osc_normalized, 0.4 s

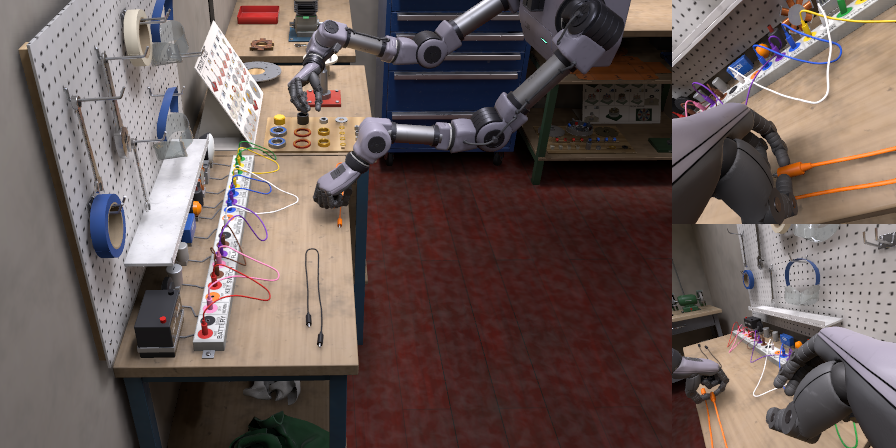R 691 -41 178, -19 68 -71, 87 45 20, 22, tips 15 28 124, 22 66 126, 5 65 125, -11 40 66, -27 38 59. L 671 239 16, 0 0 -100, -99 -12 0, 0, tips 15 -34 108, 22 -55 109, 5 -44 71, -11 -40 63, -27 -38 57. Base. Camera 871 1750 1000, -11 -82 -56, -99 14 0

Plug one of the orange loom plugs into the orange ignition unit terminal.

[0.000, 0.000, 0.000, 0.000, 0.000, 0.000, 0.53, 0.000, 0.000, 0.000, 0.000, 0.000, 0.000, 0.000, 0.000, 0.000, 0.000, 0.000, 0.000, 0.000, 0.000, 0.000, -0.001, 0.002, 0.041, 0.000, 0.000, 0.000, 0.99, 0.000, 0.000, 0.000, 0.000, 0.000, 0.000, 0.000, 0.000, -0.025, -0.001, -0.006, -0.024, -0.001, 0.000, -0.019, 0.000, 0.000, 0.000]
